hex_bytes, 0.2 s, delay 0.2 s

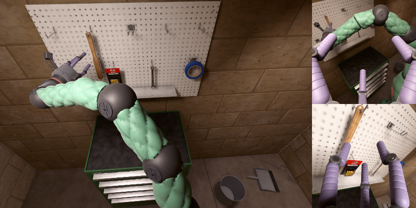R -328 389 650, 31 -7 95, 46 -86 -22, 56. L -316 268 84, 51 7 86, 82 -34 -46, 102. Camera 1987, 0 72 69, 100 0 0

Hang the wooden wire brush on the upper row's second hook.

7FF7FE8058008008007388017FD803800800800000
